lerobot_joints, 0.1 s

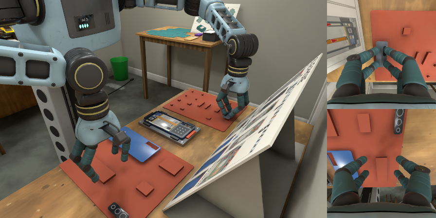R joints 97 74 -119 131 -104 72 -17, 345 -263 64, 0 0 -100, -25 -97 0, 61, tips 19 -38 131, 19 39 131, -19 38 131, -19 -39 131. L joints 87 27 -110 74 -87 69 -145, 543 146 33, 0 0 -100, -98 21 0, 7, tips 19 12 131, 19 -11 131, -19 -12 131, -19 12 131. Torso joints 679. Base. Camera 625 -497 405, -41 76 -51, 88 47 -2
{"right_j1.pos": 96.6, "right_j2.pos": 74.4, "right_j3.pos": -118.7, "right_j4.pos": 131.1, "right_j5.pos": -103.6, "right_j6.pos": 72.0, "right_j7.pos": -17.2, "right_grip.pos": 55, "right_thumb_x.pos": 18.6, "right_thumb_y.pos": -38.4, "right_thumb_z.pos": 131.3, "right_index_x.pos": 18.6, "right_index_y.pos": 38.8, "right_index_z.pos": 131.3, "right_middle_x.pos": -18.6, "right_middle_y.pos": 38.2, "right_middle_z.pos": 130.7, "right_ring_x.pos": -18.6, "right_ring_y.pos": -38.5, "right_ring_z.pos": 130.9, "left_j1.pos": 86.7, "left_j2.pos": 26.5, "left_j3.pos": -109.6, "left_j4.pos": 73.6, "left_j5.pos": -87.0, "left_j6.pos": 69.0, "left_j7.pos": -144.9, "left_grip.pos": 7, "left_thumb_x.pos": 18.5, "left_thumb_y.pos": 12.4, "left_thumb_z.pos": 131.0, "left_index_x.pos": 18.6, "left_index_y.pos": -11.2, "left_index_z.pos": 131.1, "left_middle_x.pos": -18.6, "left_middle_y.pos": -12.0, "left_middle_z.pos": 130.9, "left_ring_x.pos": -18.6, "left_ring_y.pos": 11.6, "left_ring_z.pos": 131.2, "t1.pos": 678.7, "forward.pos": 0.0, "left.pos": 0.0, "turn_left.pos": 0.0}

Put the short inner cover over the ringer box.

{"right_j1.pos": 96.6, "right_j2.pos": 74.4, "right_j3.pos": -118.7, "right_j4.pos": 131.1, "right_j5.pos": -103.6, "right_j6.pos": 72.0, "right_j7.pos": -17.1, "right_grip.pos": 54, "right_thumb_x.pos": 18.5, "right_thumb_y.pos": -38.9, "right_thumb_z.pos": 131.0, "right_index_x.pos": 18.6, "right_index_y.pos": 39.3, "right_index_z.pos": 131.1, "right_middle_x.pos": -18.6, "right_middle_y.pos": 38.6, "right_middle_z.pos": 131.1, "right_ring_x.pos": -18.6, "right_ring_y.pos": -39.0, "right_ring_z.pos": 131.1, "left_j1.pos": 87.3, "left_j2.pos": 26.8, "left_j3.pos": -109.4, "left_j4.pos": 74.0, "left_j5.pos": -86.7, "left_j6.pos": 69.6, "left_j7.pos": -144.8, "left_grip.pos": 0, "left_thumb_x.pos": 18.5, "left_thumb_y.pos": 7.7, "left_thumb_z.pos": 129.3, "left_index_x.pos": 18.6, "left_index_y.pos": -3.4, "left_index_z.pos": 127.8, "left_middle_x.pos": -18.6, "left_middle_y.pos": -4.8, "left_middle_z.pos": 127.8, "left_ring_x.pos": -18.6, "left_ring_y.pos": 3.8, "left_ring_z.pos": 127.9, "t1.pos": 678.7, "forward.pos": -0.2, "left.pos": -0.1, "turn_left.pos": 0.0}
